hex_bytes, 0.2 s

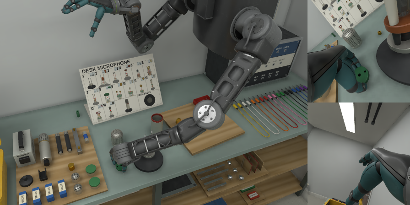R -251 380 926, -57 57 -59, -59 -79 -19, 96, tips 15 -12 123, 21 106 124, 4 106 125, -13 107 122. L -128 995 801, 0 100 0, 41 1 -91, 46, tips 15 -14 124, 21 -75 125, 4 -75 125, -13 -69 122. Base. Camera 1009, 1 62 78, 100 -2 0

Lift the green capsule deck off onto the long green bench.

8008008008008008000008008008008008008008008008008008008008008008008008008008BD7EB8D081480677C8147FC7B280E8007F3800800800800
